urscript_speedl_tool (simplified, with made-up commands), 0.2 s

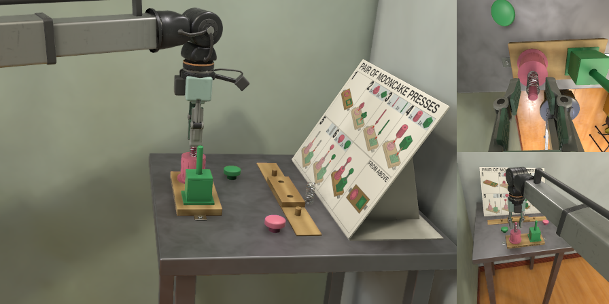R -44 398 1210, 0 100 0, 15 0 -99, 35. Camera 512, 2 33 94, 100 -7 0

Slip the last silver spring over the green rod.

speedl(in_tool([0.000, 0.000, -0.015, 0.00, 0.00, 0.00]), a=5)
rq_move(161)
